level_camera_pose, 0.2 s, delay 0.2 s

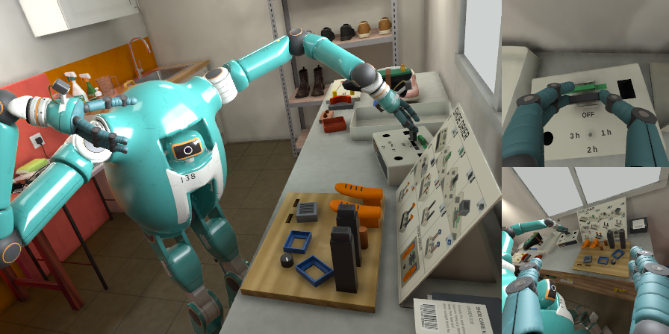R -312 199 731, 91 37 16, 3 34 -94, 126, tips 0 -75 146, 12 74 147, -12 74 147. L 430 496 1106, 61 79 -7, -27 13 -95, 37, tips 0 28 145, 12 -24 146, -12 -29 147. Base. Camera 644, -9 44 89, 98 20 0
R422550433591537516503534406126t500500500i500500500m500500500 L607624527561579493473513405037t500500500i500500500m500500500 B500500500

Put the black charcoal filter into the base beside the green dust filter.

L608626527561579493473513405023t500498500i500499500m500504499
